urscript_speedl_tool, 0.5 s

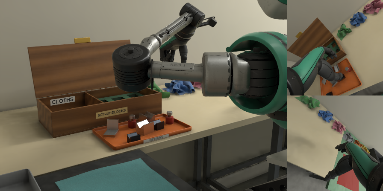R 564 299 1347, 0 100 0, -50 0 87, 96, tips 15 -12 123, 21 106 124, 4 106 125, -13 107 122, -28 104 102. L 112 227 1136, 0 100 0, 50 0 -86, 61, tips 15 -8 124, 24 -82 126, 6 -85 125, -10 -40 66, -21 -39 60. Base. Camera 434, 0 27 96, 100 1 0

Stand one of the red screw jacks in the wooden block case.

speedl(in_tool([0.000, 0.000, 0.000, 0.00, 0.00, 0.00]), a=5) # right
rq_move(0) # right
set_thumb([0.000, 0.000, 0.000]) # right
set_index([0.000, 0.000, 0.000]) # right
set_middle([0.000, 0.000, 0.000]) # right
set_ring([0.000, 0.000, 0.000]) # right
set_little([0.000, 0.000, 0.000]) # right
speedl(in_tool([-0.015, -0.010, 0.097, 0.00, 0.00, -0.02]), a=5) # left
rq_move(144) # left
set_thumb([0.000, -0.009, 0.000]) # left
set_index([0.000, 0.009, 0.000]) # left
set_middle([0.000, 0.014, 0.000]) # left
set_ring([0.000, 0.000, 0.000]) # left
set_little([0.000, 0.000, 0.000]) # left
set_base([0.000, 0.000, 0.000])
